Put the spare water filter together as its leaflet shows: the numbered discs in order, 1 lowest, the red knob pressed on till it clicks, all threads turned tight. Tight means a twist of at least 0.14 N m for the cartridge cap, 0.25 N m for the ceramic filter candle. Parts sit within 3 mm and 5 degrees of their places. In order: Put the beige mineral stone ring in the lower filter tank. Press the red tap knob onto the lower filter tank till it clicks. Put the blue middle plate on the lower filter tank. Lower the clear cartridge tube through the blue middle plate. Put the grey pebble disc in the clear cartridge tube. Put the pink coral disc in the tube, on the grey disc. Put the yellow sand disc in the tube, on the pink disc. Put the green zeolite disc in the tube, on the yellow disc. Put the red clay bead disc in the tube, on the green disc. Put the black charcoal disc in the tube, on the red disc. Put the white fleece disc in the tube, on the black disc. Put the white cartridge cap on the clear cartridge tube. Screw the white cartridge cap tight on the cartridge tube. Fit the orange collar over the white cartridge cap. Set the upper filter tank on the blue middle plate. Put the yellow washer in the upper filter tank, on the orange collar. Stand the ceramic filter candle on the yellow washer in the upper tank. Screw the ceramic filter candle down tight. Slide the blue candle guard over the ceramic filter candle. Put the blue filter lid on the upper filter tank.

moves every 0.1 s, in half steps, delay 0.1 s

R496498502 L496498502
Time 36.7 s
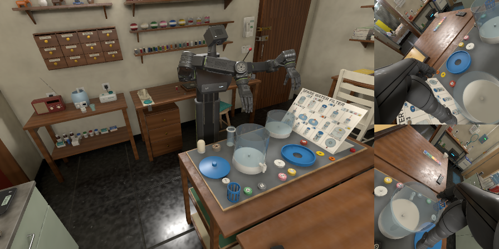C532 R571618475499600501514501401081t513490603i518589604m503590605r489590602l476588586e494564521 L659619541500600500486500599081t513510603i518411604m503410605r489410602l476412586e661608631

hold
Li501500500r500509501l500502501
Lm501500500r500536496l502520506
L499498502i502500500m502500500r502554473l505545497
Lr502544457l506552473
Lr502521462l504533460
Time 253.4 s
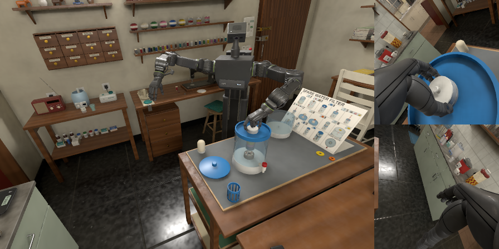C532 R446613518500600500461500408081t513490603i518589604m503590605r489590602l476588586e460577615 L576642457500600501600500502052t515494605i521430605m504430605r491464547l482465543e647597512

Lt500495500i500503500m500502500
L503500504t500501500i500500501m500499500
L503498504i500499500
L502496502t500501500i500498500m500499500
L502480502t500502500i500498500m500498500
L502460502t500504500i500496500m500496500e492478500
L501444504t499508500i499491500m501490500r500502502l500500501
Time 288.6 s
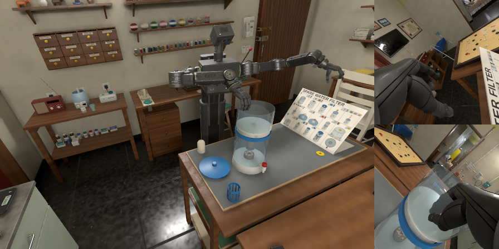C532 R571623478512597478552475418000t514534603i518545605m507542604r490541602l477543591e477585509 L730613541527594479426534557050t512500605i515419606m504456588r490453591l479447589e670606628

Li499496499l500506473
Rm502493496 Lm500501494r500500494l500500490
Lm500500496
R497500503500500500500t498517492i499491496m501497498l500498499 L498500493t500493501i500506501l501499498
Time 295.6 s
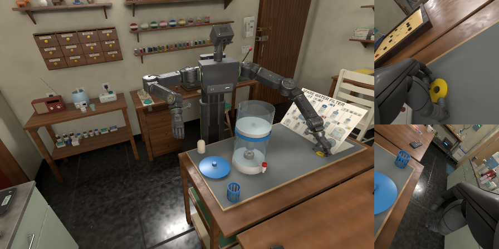C532 R481648458500600500513500401019t513524604i518555606m504554605r489555602l477557592e431599541 L689704468491599495447499585023t514486591i514437591m505463563r492466556l482467550e661624552

Lt500494499i501506498
L497488503m500500497l501500498
L497470501500502500500t501494499m500500497r500500498l500500498e510476501
L490444499500506500500r500500498l500500498
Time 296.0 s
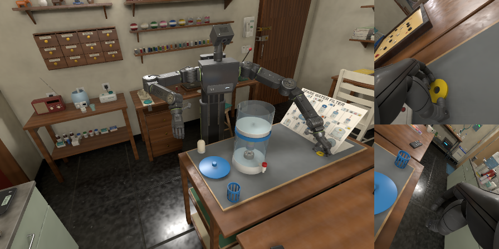C532 R481648458500600500513500401019t513524604i518555606m504554605r489555602l477557592e431599541 L689704468491599495447499585022t513485591i514438591m505463560r492466553l482467548e661624553

L475414492499514502500t501493498i501507498m500500497r500500498l500500498
L460392486499520502500
L447378482500526500500t500492498m500500498r500500498l500500498
L437374481500528500500m500500498r500500498
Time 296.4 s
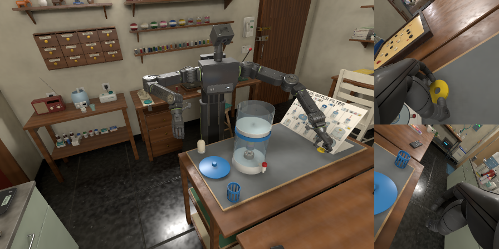C532 R481648457500600500513500401019t513524604i518555606m504554605r489555602l477557592e431599541 L687693466491599495452499588021t514485591i514438591m505463556r492467551l482467546e665616555

L431372480500528500500
L426372483500528500500m500499498r500499498l500499498e512448508
L423374484500530500500e507450504
L420374485499530502500e504452501
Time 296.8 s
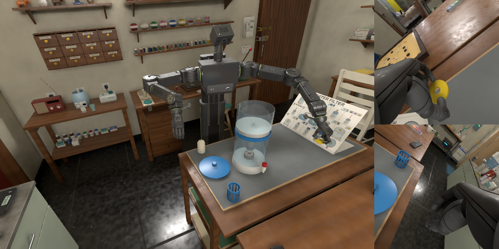C532 R481648458500600500513500401019t513524604i518555606m504554605r489555602l477557592e431599541 L676673463491600497465500594021t514484591i514438591m505463554r492466549l482467544e668608559

L416378486499530502500
L413380489499530502500r500499499l500499500
L410382490500530500500
L408386492500530500500
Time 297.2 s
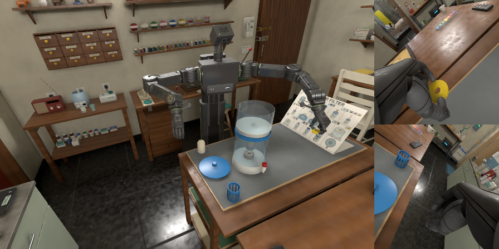C532 R481648458500600500513500401019t513524604i518555606m504554605r489555602l477557592e431599541 L663654460490599498481500598022t514484591i514438591m505462553r492466548l482466543e669601559

L404388490502530501500
L400392491502530501500
L397396492500530500500e474458464
L394398495500530500500e472456465
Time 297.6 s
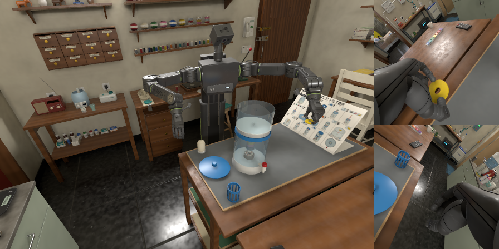C532 R481648458500600500513500401019t513524604i518555606m504554605r489555602l477557592e431599541 L649636459490599500497500600022t514484591i514438591m505462553r492465547l482465543e667595556

L389402496499530502500e468458464
L387408497499530502500e464464458
L382414498499532502500e458462456
L378420498500532500500
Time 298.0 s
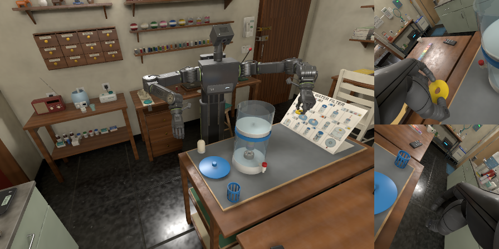C532 R481648458500600500513500401019t513524604i518555606m504554605r489555602l477557592e431599541 L631621457490599502514500599022t514484591i514438591m505462553r492465547l482465543e662588551

L374428499500532500500
L369438500500530500500
L365450500500530500500
L360466501500530500500
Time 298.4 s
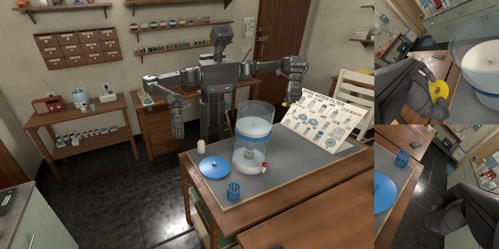C532 R481648457500600500513500401019t513524604i518555606m504554605r489555602l477557592e431599541 L611609457491600503531500595022t514484591i514438591m505462553r492465547l482465543e655583543

L358486500499532502500e431486447
L364514502499532502500
L377546500499532502500
L406576502499528502500
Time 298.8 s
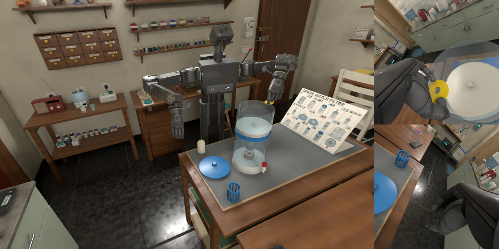C532 R481648457500600500513500401019t513524604i518555606m504554605r489555602l477557592e431599541 L589606456492600505547500588022t514484591i514438591m505462553r492465547l482465543e644580535

L442600501499520502500
L473604504e498548487
L490592503500506500500
L498564506
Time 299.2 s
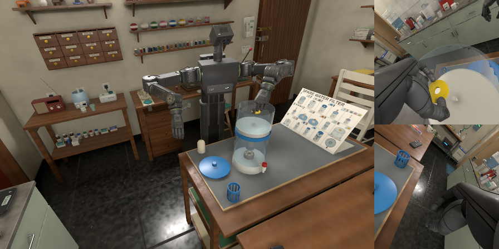C532 R480648457500600500513500401019t513524604i518555606m504554605r489555602l477557592e431599541 L577620456492599506557500582022t514484591i514438591m505462553r492465547l482465543e640587530

L501536504
hold
L501506503
hold
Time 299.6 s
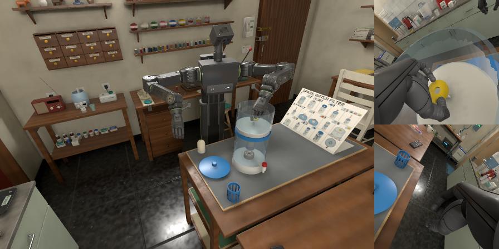C532 R481648458500600500513500401019t513524604i518555606m504554605r489555602l477557592e431599541 L576628456492599506558499581022t514484591i514438591m505462553r492465547l482465543e641590530

hold
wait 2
L503498503
L505498504
hold
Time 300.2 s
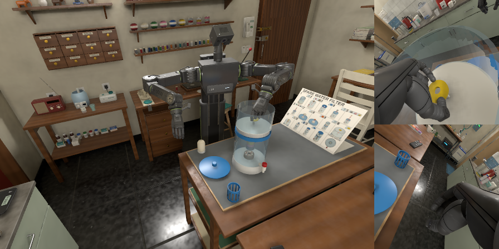C532 R481648457500600500513500401019t513524604i518555606m504554605r489555602l477557592e431599541 L576628456492599506558499581022t514484591i514438591m505462553r492465547l482465543e641590530

hold
hold
hold
L501506504507500498500
L498512506511498498500
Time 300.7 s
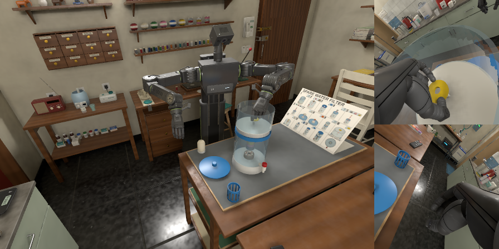C532 R481648457500600500513500401019t513524604i518555606m504554605r489555602l477557592e431599541 L577628456492599507558499581022t514484591i514438591m505462553r492465547l482465543e641590530

L498522506511498498500
L499530504509500499500
L499534504
L501532504503500499500
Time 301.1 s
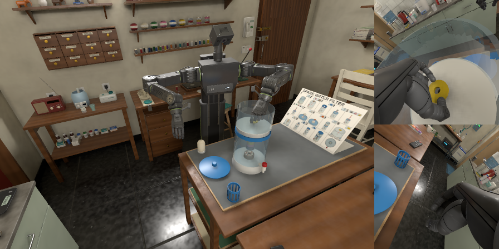C532 R480648457500600500513500401019t513524604i518555606m504554605r489555602l477557592e431599541 L576632457493599512558494581022t514484591i514438591m505462553r492465547l482465543e640591529

L501524504
hold
hold
hold
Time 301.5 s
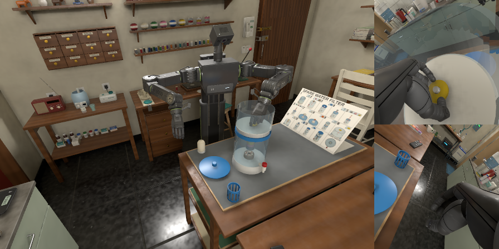C532 R481648457500600500513500401019t513524604i518555606m504554605r489555602l477557592e431599541 L576636457494599513558493581022t514484591i514438591m505462553r492465547l482465543e639593529

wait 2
Rt500497501i500505501m500502501r500499500
Rt500486502i501516502m500511502r501490494l501496499
Rt500475501i502527500m501523502r502480479l504482489
Rt500471498i502528497m502530500r502479462l506475473
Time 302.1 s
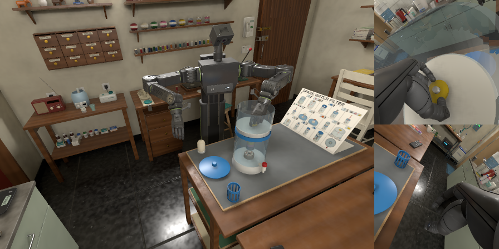C532 R481648457500600500513500401035t512516606i518566608m503561607r490549599l478554591e431599541 L576636457494599513558493581022t514484591i514438591m505462553r492465547l482465543e639593529

Rt500478497m502524498r502490463l504482464
Rm501514498r500499476l501494473
Rr500501493l500501485
Rr500500498l500500496
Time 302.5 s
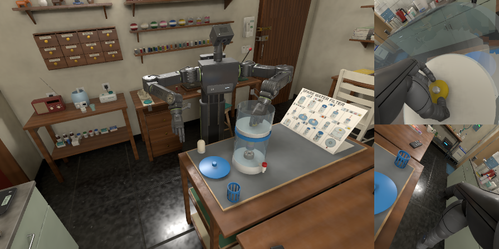C532 R481648457500600500513500401081t512490603i520589604m505589606r492534558l482532555e431599541 L576636457494599513558493581022t514484591i514438591m505462553r492465547l482465543e639593529

Rr500500498l501499498
R505498504501502498500r500500498l500500498
R514500507502506488500l500500499
R532502513507512475500r500500499l500500499e503496497
R552502522513518456500l500500499e500496500
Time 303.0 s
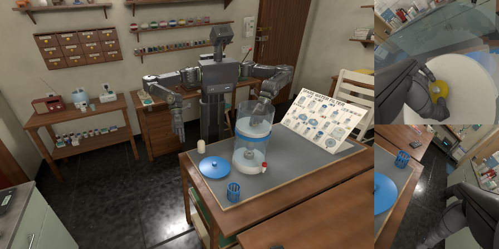C532 R481648458502600500512500401081t512489603i520589604m505590605r492533556l482532551e431599541 L576636457494599513558493581022t514484591i514438591m505462553r492465547l482465543e639593529

R573500529519528437500e500500500
R589496537530540417500e499502502
R602486541543550400500e499502502
R610472544554562385500e499502504
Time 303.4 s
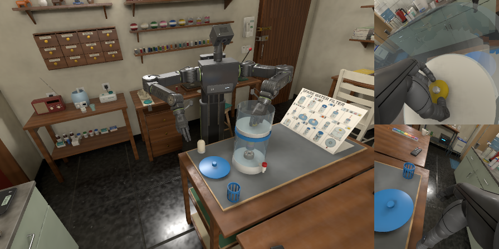C532 R492648462532594507499508400081t512489603i520589604m505590605r492533556l482532550e430598542 L576636457494599513558493581022t514484591i514438591m505462553r492465547l482465543e639593529

R611456540571574374500e499504502
R605442534586584365500e499504504
R589432524604592356500e498504506 Lt501492497i501507499r499499500
R568428511621600351500e495504509
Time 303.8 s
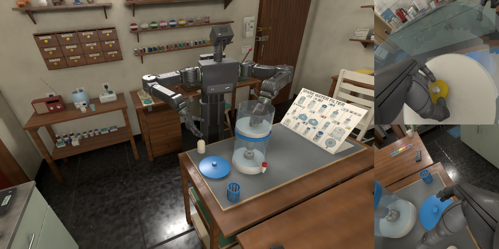C532 R511642468586551509481548414081t512489603i520589604m505590605r492533556l482532550e430599543 L576636457494599513558493581022t514484591i514438591m505462553r492465547l482465543e639593529

R542434495639606347500e495506509
R515450482652608345500e497508508
R489474475661608344500e497508509
R469504473667608346500
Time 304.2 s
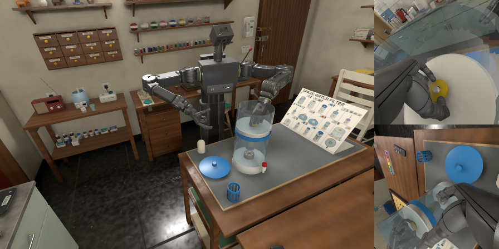C532 R520629466590479463512596476081t512489603i520589604m505590605r492533556l482532550e429599544 L576636457494599513558493581021t514483590i514437592m505462553r491464547l481465543e639593529

R456534481670606349500
R448560493667606352500
R446582509662608359500e496506507 Le496500499
R449594525653608367500e496504507 Lt500494499i501509497
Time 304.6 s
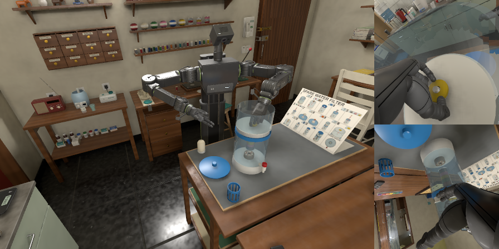C532 R512632460529493405584550521081t512489603i520589604m505590605r492533556l482532550e428600546 L576636457494599513558493581021t514483590i514437592m505462553r491464547l481465543e639593529

R454600541643608378500e496504505
R462598555631606390500e497502503
R469594566617600405500e497504503
R474582569604594419500e497502503
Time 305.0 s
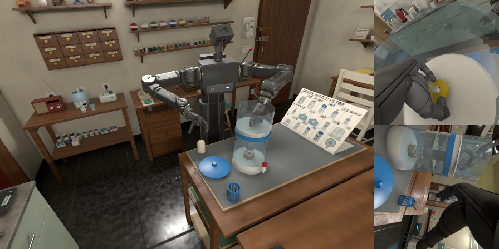C532 R503650465493564423595480474081t512489603i520589604m505590605r492533556l482532550e427601547 L576636457494599513558493581021t514484591i514438592m505462553r491464547l481465543e639593529

R481570568588584435500e498500499
R486556561573572449500
R491542552557558463500
R495530540540542476500
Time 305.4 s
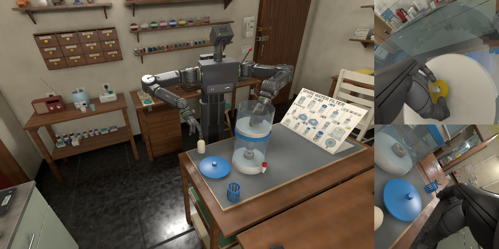C532 R499663477499595469558475423081t512489603i520589604m505590605r492533556l482532550e427602548 L576636457494599513558493581021t514484591i514438592m505462553r491464547l481465543e639593529

R497516527524526485500
R499508515513514494500
hold
hold
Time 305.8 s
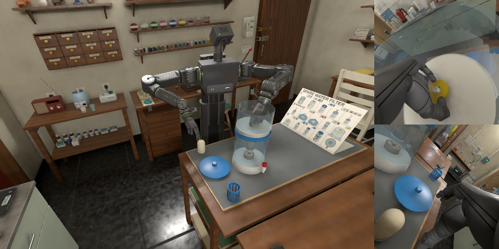C532 R498667483506599486540485410081t512489603i520589604m505590605r492533556l482532550e426602549 L576636457494599513558493581021t514484591i514438592m505462553r491464547l481465543e639593529

hold
hold
hold
hold
R504498501
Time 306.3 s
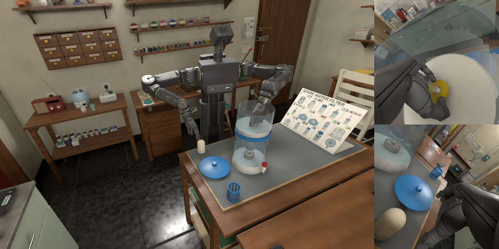C532 R498668483506599487539486409081t512489603i520589604m505590605r492533556l482532550e427602549 L576636457494599513558493581021t514484591i514438592m505462553r491464547l481465543e639593529

hold
hold
hold
R505498504502492501500t500501501i500496501m500498500 Lt500494498i501507497
R510498508504484501500t500507501i500491501m500493500 L501496503t500498499i500503499
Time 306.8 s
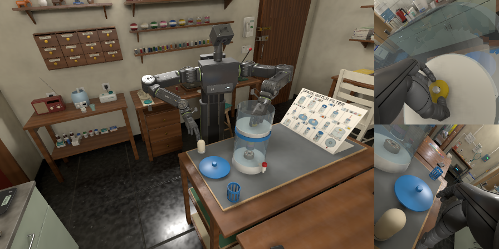C532 R499668483506599487539486409081t512489603i520589604m505590605r492533556l482532550e427602548 L576636457494599513558493581021t514484591i514438592m505462553r491464547l481465543e639593529

R517498512505472504500t500506501m500490500 Lt500501500i500499500
R524500517507462504500t500505501i500494500m500496500 L501492503
R527504520507454504500i500498500m500496500 L501476503t500503500i500498500
R527508520507452504500 L504452501t499505500i499494500m500501503r500500501l500501502
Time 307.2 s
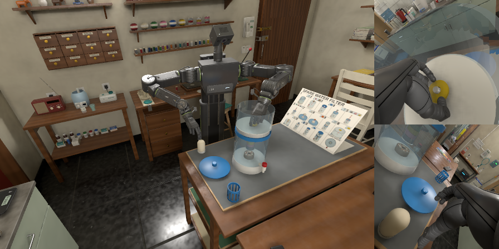C532 R501668484506599491551489414073t513495604i520580605m505581605r492533556l482532550e427601548 L576635457494599513558493581022t514485591i514438592m505462553r491464547l481465543e639593529

R524514521506450506500 L506418496498492499500t499508502i499491501m500501506r501503503
R523520520508450509500t500501500e511500474 L510390489496484499500t499506502i499493501m500501506r500502505l501502504
R519526519508450509500t500502499 L527374482494478498500m500500505r500501503l500500503
R515530518506452506500t500502501i500498501m500498500 L548374476493474496500m500500504r500500502l500500503e488436511
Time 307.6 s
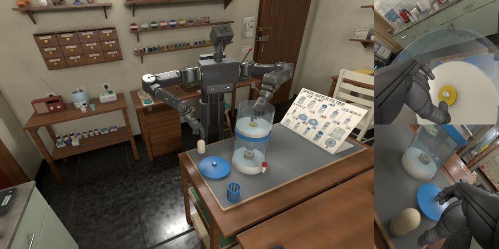C532 R505670487504600496572494431070t513497605i520579605m505580605r492533556l482532550e428600545 L577625456494599512555493583033t513492592i513430593m505463558r492466550l482466545e638588529

R513526513504460506500t500513502i500493501m500493500r500501498l500501499 L582394477493472496500r500500502l500500502e506448519
R511520512502468505500t500501500i500499500m500499500r500501500l500501500 L610422481491472495500e525466525
R508512507t500511500i500495500m500496500r500500499l500500499 L630464492491472495500r500500502e549488536
Rt501521498i499491500m500491499r500500498l500500498 L638502503493472496500r500500502l501500501e564504543
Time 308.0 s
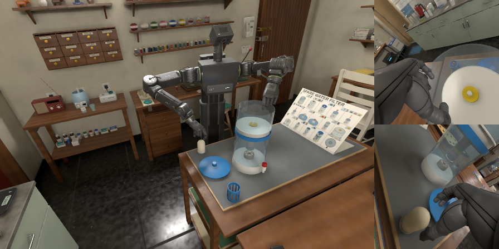C532 R506674489501600500586499449058t513504606i520575606m505575606r492534555l482533549e431600541 L587607452494600508542495591034t513493593i513429593m505463562r492466553l482466549e639579532

R503502503500496500500t500496499i500504500m500503500r500500501l500500501 L633542514494472494500
L622572521494472494500
Rr500500502l500500501 L599596525494474494500r500500501l500501501
Rt500493499l501500500 L575608528496476494500
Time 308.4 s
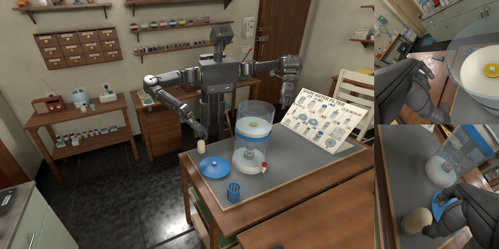C532 R507675490501600500588499453057t513507606i520576606m505576606r492534555l482533550e431600540 L608611452496600503527498596034t513493593i513429593m505463562r492466555l482467549e650581539

L547598523498480495500
R499498502 L526582517498484495500e521522518
L511552510499490497500e510514508
Le503504503
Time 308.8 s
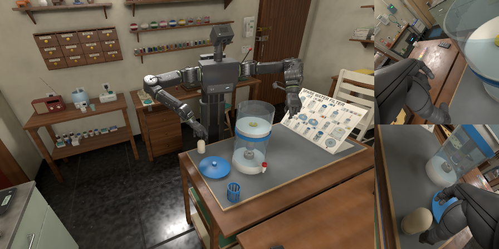C532 R507675490501600500588499453066t513500605i520579606m505579606r492534556l482533550e431600540 L618627455499600500516500599034t513493593i513429593m505463562r492466556l482467550e658588545

hold
hold
hold
hold
hold
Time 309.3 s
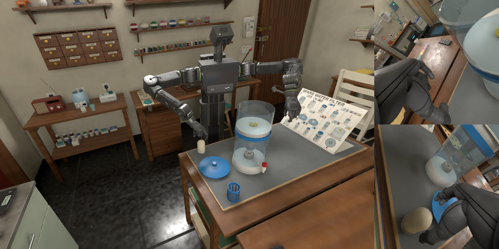C532 R507675490501600500588499453067t513500605i520579606m505579606r492534556l483533550e431600540 L619630456500600500513500599034t513493593i513429593m505463562r492466556l482467550e658588546

hold
R499500502
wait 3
R508516503501500503500t500502500i500499500m500498500
R514532503t500503500i500497500m500497500
R516548503
R509556503t500503500i500501500e519528477
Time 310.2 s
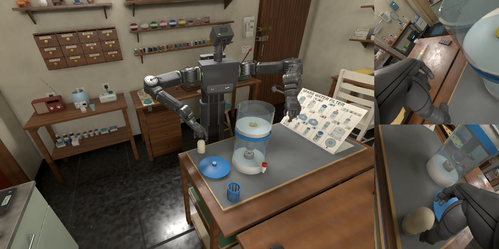C532 R508678490500600500588500453063t513502605i520577606m505577606r492534556l483533550e432601539 L619630456500600500513500599034t513493593i513429593m505463562r492466556l482467550e658588546

R506552502t500516500i500494500m500492499r500500498l500500499e512530485
R501542503t500502500i500501500m500499500r500500499l500500501e508524490
R501528503t500511500i500494500m500495500r500500499l500500499
R501514503t500492499i500501499m500504500r500500501l500500501
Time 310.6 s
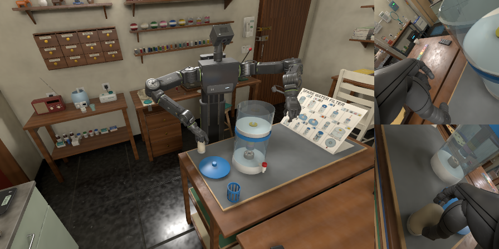C532 R509686490500600501588501453053t513509605i520575606m505573605r492534555l482533550e434605536 L619630456500600500513500599034t513493593i513429593m505463562r492466556l482467550e658588546

Rt500492499
Rt500490499
Rt500497500
hold
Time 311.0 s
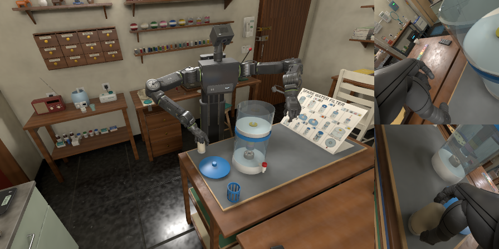C532 R509688490500600500588501453061t513501604i520575605m505576605r492534556l482533550e435606535 L619630456500600500513500599034t513493593i513429593m505463562r492466556l482467550e658588546

Rt500505500i500496500m500497500
Rt500506500i500494500m500495500
R499500502t500506500i500494500m500495500
Rt500506500i500494500m500495500
Rt500505500i500495500m500495500
Rt500505500i500495500m500495500
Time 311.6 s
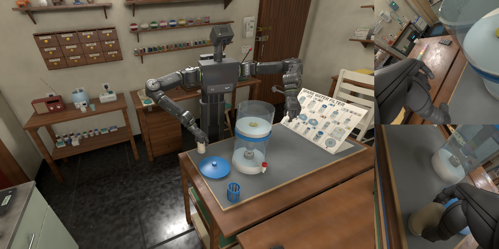C532 R509688490500600500588501453049t513508604i520568605m505570605r492534556l482533550e435606535 L619630456500600500513500599034t513493593i513429593m505463562r492466556l482467550e658588546

Rt500501500i500499500m500499500
Rt500509499i500496500m500497499r500500499l500500499
Rt501518498i499493500m500493499r500500497l500500498
Rt501522497i499490499m500490498
Rl501500498
Rt502522496i499488498m500488497r500500498l501500498
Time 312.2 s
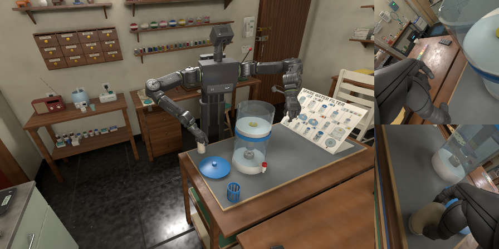C532 R509688490500600500588501453044t513511604i520566605m505568605r492534553l482533548e435606536 L619630456500600500513500599034t513493593i513429593m505463562r492466556l482467550e658588546

Rr500500498
Rr500500498l500500498
R501496503r500500498l500500498
R501480504500498500500
R502458505500494500500r500500498l500500498
R504426514500486500500
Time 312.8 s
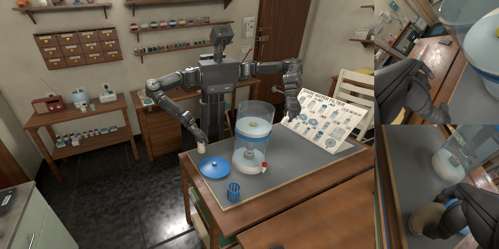C532 R509687490499600501588501453043t513511605i520566605m505568605r492534550l482533545e435606536 L619630456500600500513500599034t513493593i513429593m505463562r492466556l482467550e658588546

R504400525500478500500
R504380537500470500500r499501499l500501499
R505370548500468500500
R502368556500468500500
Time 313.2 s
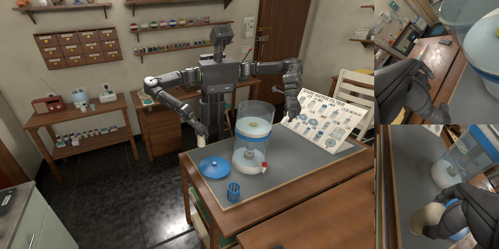C532 R509674492499600500593501462043t513511605i520566605m505567605r492534548l482533544e431602540 L619630456500600500513500599034t513493593i513429593m505463562r492466556l482467550e658588546

R501374558500470500500e480472540
R500394549500474500500m499489498r500501499l500501499
R500418538502480501500
R500450523502488501500
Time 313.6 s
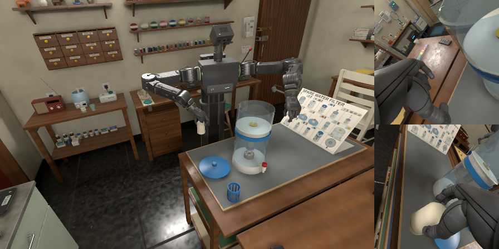C532 R510654501500600500597500478043t513511605i520566605m505567605r491535548l482534543e427597547 L619630456500600500513500599034t513493593i513429593m505463562r492466556l482467550e658588546

R500472513
hold
hold
hold
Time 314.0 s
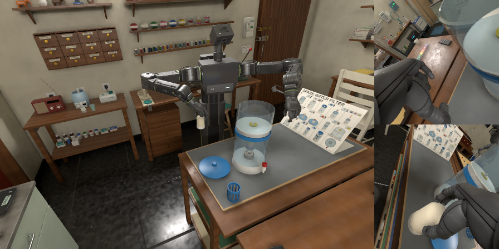C532 R510648503500600500599501483043t513511605i520566605m505567605r491535547l482535543e427596549 L619631456500600500513500599034t513493593i513429593m505463562r492466556l482467550e658588546

R501498503
B500500501
B500498507
Rt500522495m501489497r500501500 B500494520
B500489535
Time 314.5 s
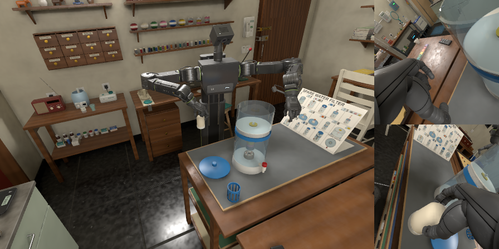C532 R510648503500600501599501484043t513511605i520566605m505567605r491535547l482535543e427596548 L620630456500600500513500599034t513493593i513429593m505463562r492466556l482467550e658588546

B500485548
B500482558
B500480565
B500479570
